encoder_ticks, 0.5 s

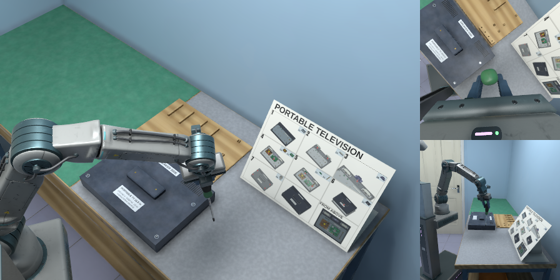R joints 110 25 16 89 15 61 -100, 52 -552 252, 33 -13 -94, -6 -99 12, 32. Torso joints 542. Base. Camera -691 -348 1286, 63 -19 -75, -29 -96 -1
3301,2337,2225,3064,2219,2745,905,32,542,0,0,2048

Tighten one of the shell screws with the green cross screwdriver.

3374,2313,2271,3169,2392,2763,847,0,542,0,0,2048
